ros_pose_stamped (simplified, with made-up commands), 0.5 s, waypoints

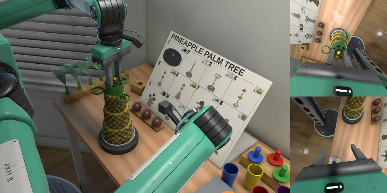R 325 -513 164, -14 51 -85, 97 26 0, 83. L 375 -258 265, 0 -1 -100, -98 -17 0, 26. Camera -1 -835 727, 52 60 -61, 76 -65 0
right_pose: {position: {x: 0.3249, y: -0.5126, z: 0.1643}, orientation: {x: -0.584, y: -0.763, z: -0.168, w: 0.219}}
right_gripper: {position: 0.0828}
left_pose: {position: {x: 0.3750, y: -0.2579, z: 0.2647}, orientation: {x: 0.766, y: -0.643, z: 0.003, w: 0.003}}
left_gripper: {position: 0.0258}

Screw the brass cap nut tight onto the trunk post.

right_pose: {position: {x: 0.3251, y: -0.5130, z: 0.1643}, orientation: {x: -0.584, y: -0.763, z: -0.168, w: 0.220}}
left_pose: {position: {x: 0.3748, y: -0.2581, z: 0.2648}, orientation: {x: 0.803, y: -0.596, z: 0.004, w: 0.000}}
left_gripper: {position: 0.0345}
